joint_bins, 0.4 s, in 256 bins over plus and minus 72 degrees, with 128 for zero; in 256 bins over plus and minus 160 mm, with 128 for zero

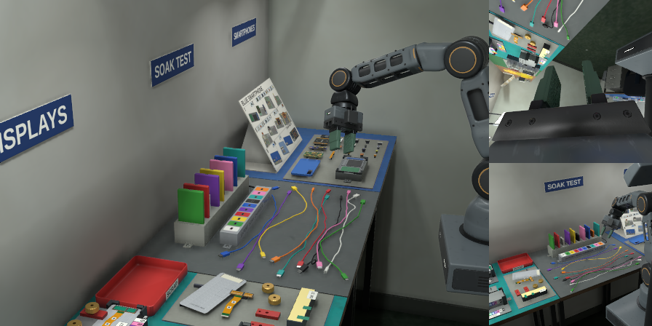R joints 19 14 99 31 82 26, 465 -41 252, -3 55 -83, -81 -50 -30, 34. Torso joints 503. Base. Camera 374 1641 802, 20 -92 -34, -98 -21 0

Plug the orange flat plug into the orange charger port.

113 142 133 161 104 154 82 128 128 128 128
